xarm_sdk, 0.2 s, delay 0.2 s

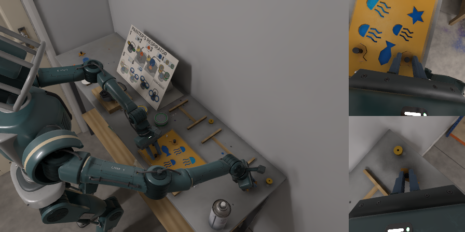R 640 -591 33, 47 -32 -82, -57 -82 -1, 12. L 397 -229 37, 3 -49 -87, -100 -7 0, 29. Base. Camera 83 -772 1049, 39 51 -77, 79 -62 0
right.set_servo_cartesian([639.5, -591.0, 32.5, -179.6, -34.9, -35.1])
right.set_gripper_position(96)
left.set_servo_cartesian([396.5, -229.0, 37.4, -179.8, -29.2, -86.4])
left.set_gripper_position(224)
base.move(0.0, 0.0, 0.0)

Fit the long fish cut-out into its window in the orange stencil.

right.set_servo_cartesian([634.4, -532.0, 53.9, -179.7, -35.1, -23.2])
right.set_gripper_position(2)
left.set_servo_cartesian([404.6, -214.9, 60.1, -179.8, -29.2, -83.7])
left.set_gripper_position(236)
base.move(0.0, -0.2, 0.0)
